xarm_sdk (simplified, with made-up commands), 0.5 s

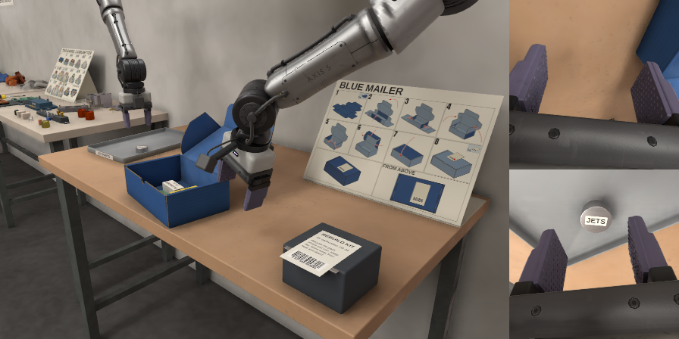R 5 -414 100, 0 0 -100, -97 24 0, 59. L 186 293 120, -4 -32 -95, -12 -94 32, 80. Base. Camera 658 810 409, -66 -67 -34, -71 70 0
right.set_servo_cartesian([5.1, -413.7, 100.4, 179.8, 0.0, -103.7])
right.set_gripper_position(531)
left.set_servo_cartesian([186.4, 293.4, 119.5, 161.4, 0.1, -7.6])
left.set_gripper_position(724)
base.move(0.0, 0.0, 0.0)

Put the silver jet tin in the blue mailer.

right.set_servo_cartesian([13.4, -387.0, 31.5, 180.2, -0.2, -103.8])
right.set_gripper_position(477)
left.set_servo_cartesian([186.3, 293.1, 119.5, 161.4, 0.1, -7.6])
base.move(-0.1, 0.0, 0.0)
